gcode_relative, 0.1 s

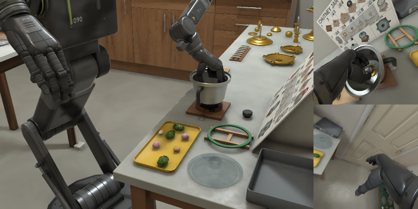R 423 -379 321, 0 0 -100, 100 0 0, 96, tips 15 -12 123, 21 106 124, 4 106 125, -13 107 122, -28 104 102. L 410 238 90, 0 -1 -100, -91 -42 0, 27, tips 15 -26 124, 24 -67 125, 7 -68 125, -10 -40 66, -21 -39 59. Base. Camera 991 -700 584, -59 67 -46, 76 65 -3

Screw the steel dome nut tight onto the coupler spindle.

T2 G91 G1 X0.0 Y0.0 Z0.0 A0.0 B0.0 C10.8 S26.8
